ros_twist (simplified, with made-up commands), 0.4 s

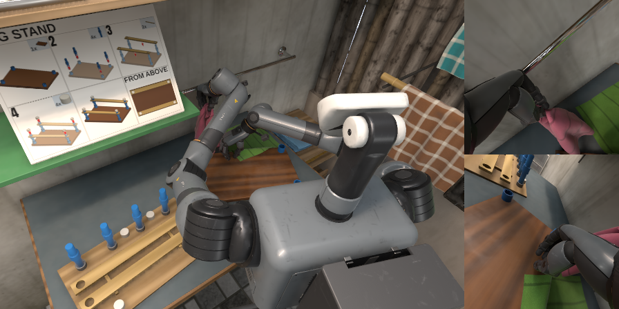R 611 33 847, 0 -1 -100, 5 100 -1, 10, tips 17 33 124, 25 60 125, 6 60 125, -14 60 121. L 741 104 1009, 8 3 -100, -94 -34 -9, 0, tips 9 -33 122, 23 -39 121, 6 -48 125, -13 -48 121. Base. Camera -217 283 1730, 67 -20 -71, -23 -97 7

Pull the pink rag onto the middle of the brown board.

right_twist: {linear: {x: 0.000, y: 0.000, z: 0.000}, angular: {x: 0.00, y: 0.00, z: 0.00}}
right_gripper: {position: 0.011}
right_thumb: {thumb_x: 0.000, thumb_y: 0.000, thumb_z: 0.000}
right_index: {index_x: 0.000, index_y: 0.000, index_z: 0.000}
right_middle: {middle_x: 0.000, middle_y: 0.000, middle_z: 0.000}
right_ring: {ring_x: 0.000, ring_y: 0.000, ring_z: 0.000}
left_twist: {linear: {x: 0.000, y: 0.000, z: 0.000}, angular: {x: 0.00, y: 0.00, z: 0.00}}
left_gripper: {position: 0.000}
left_thumb: {thumb_x: 0.000, thumb_y: 0.000, thumb_z: 0.000}
left_index: {index_x: 0.000, index_y: 0.000, index_z: 0.000}
left_middle: {middle_x: 0.000, middle_y: 0.000, middle_z: 0.000}
left_ring: {ring_x: 0.000, ring_y: 0.000, ring_z: 0.000}
cmd_vel: {linear: {x: 0.000, y: 0.000}, angular: {z: 0.000}}
